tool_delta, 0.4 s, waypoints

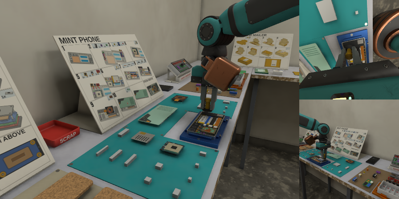R 187 224 621, -1 100 0, 88 1 -47, 18. Camera 275, 0 31 95, 100 0 0

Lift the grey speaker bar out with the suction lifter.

R508505517498501500491
